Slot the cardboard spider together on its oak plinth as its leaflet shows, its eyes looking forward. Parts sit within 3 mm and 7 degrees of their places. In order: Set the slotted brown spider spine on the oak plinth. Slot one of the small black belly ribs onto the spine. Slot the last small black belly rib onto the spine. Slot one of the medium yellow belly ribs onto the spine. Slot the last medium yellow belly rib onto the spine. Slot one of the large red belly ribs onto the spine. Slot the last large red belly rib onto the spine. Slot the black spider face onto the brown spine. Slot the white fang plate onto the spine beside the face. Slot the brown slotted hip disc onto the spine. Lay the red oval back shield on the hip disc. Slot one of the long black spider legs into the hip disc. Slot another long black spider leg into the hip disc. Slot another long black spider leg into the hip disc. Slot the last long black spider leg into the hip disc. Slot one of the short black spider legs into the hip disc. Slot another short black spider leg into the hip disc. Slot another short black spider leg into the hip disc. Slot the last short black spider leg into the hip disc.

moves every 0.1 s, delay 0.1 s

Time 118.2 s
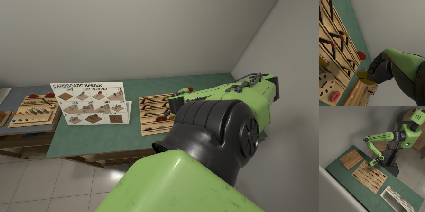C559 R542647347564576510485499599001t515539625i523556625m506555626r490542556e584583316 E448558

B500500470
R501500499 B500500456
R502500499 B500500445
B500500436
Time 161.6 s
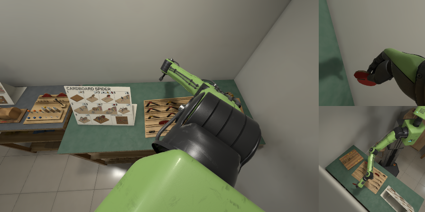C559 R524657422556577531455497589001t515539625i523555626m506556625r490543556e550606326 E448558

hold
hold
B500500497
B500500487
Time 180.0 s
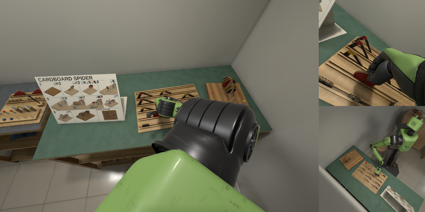C559 R499663341500600500482500598002t515537624i524554626m506554625r490541560e576611295 E448558

hold
R500498500r500501498
R500494500e499494499
R500487500e499487499
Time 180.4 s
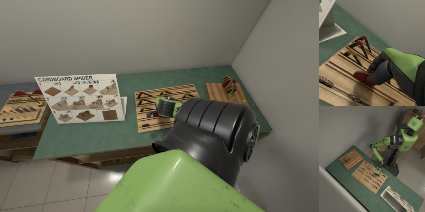C559 R499662341500600500482500598002t515537624i524554626m506554625r490541558e576611296 E448558

R500480500r500501499e500481500
R500475500e500478502
R500472500e501476503
R500474500e500477502
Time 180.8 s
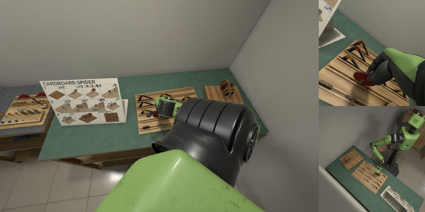C558 R499662341500600501482500598002t515537624i524554626m506554625r490542556e576612296 E448558

R501477500e500478501
R500477500e500478501
R500478501e500478500
R500478501e500478500
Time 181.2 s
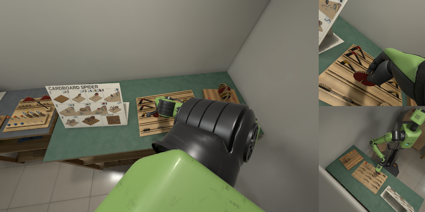C559 R499661341500600501482499598002t515537624i524554626m506554625r490542556e576612296 E448558

R500477500e500478501
R500476500e500478501
R500477500e500478501
R500480500e499479499
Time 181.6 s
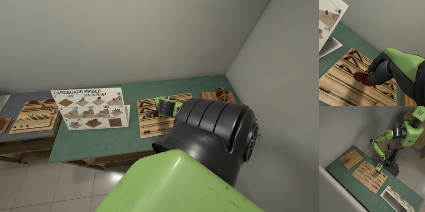C559 R499661341500600501482499598002t515537624i524554626m506554625r490542556e576612296 E448558

R500486500e499483497
hold
hold
R500499500
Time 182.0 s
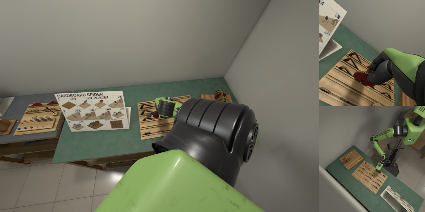C558 R499663341500600500482500598002t515537624i524554626m506554625r490542556e576611295 E448558

hold
hold
hold
R500498500
R500496500e499497500
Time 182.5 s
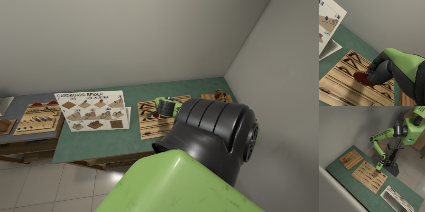C558 R499663341500600500482500598002t515537624i524554626m506554625r490542556e576611295 E448558

R500496500e499496499
hold
hold
hold
R513506506501500500500
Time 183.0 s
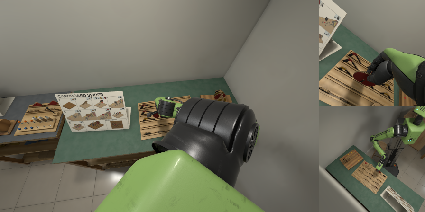C558 R499663341500600500482500598002t515537624i524554626m506554625r490542556e576611295 E448558

R526513514502500500500
R537518520
R541519524501499500500
R542519526499498500500
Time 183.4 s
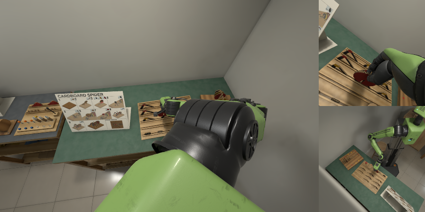C558 R509668346500600502482498598002t515537624i524554626m506554625r490542556e583599302 E448558

R541518527498498501500
R541516529497499501500
R541514530496499501500
R541512530495499502500
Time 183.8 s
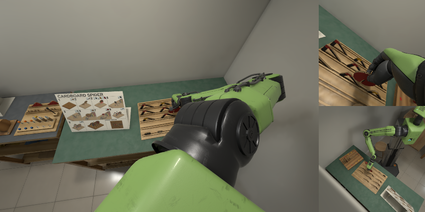C559 R527676358499600499480501598002t515537624i524554626m506554625r490542556e586579316 E448558

R542510530495499502500
R544507529495499502500
R545503527495500502500
R545498525495500503500
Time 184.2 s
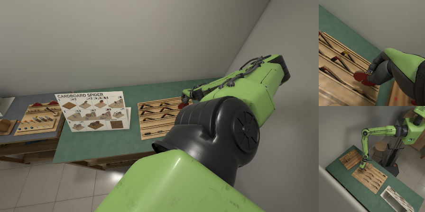C559 R546681371496600491478507597002t515537624i524554626m506554625r490542556e584570323 E448558

R547494524496500503500
R548491521497501502500
R549489519498502502500
R548486516500502501500
